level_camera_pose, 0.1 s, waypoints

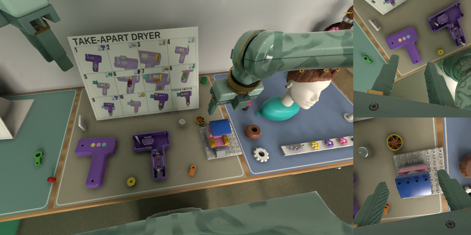R 142 386 280, -4 99 13, 98 1 22, 71. L -226 190 253, 0 100 0, 83 0 -55, 38. Base. Head -9 57. Camera 545, 0 84 54, 100 0 0
R535597320496599513598501522071 L444547313500600500583500445038 B500500500 E500500

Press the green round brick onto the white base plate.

R535589331494599516596501529048 L443547313 B500501500 E504500
